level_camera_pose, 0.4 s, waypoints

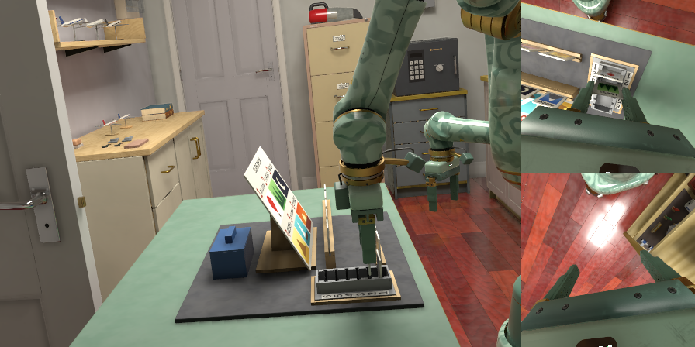R 461 501 1605, 0 100 0, -71 0 -71, 110. L 135 348 913, 2 99 15, -9 15 -98, 49. Base. Camera 1271, -3 22 97, 99 11 0
R615625651500600500429500429110 L534587478502599515491515402049 B500500500

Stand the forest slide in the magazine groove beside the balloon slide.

L534589478502599512491512401046
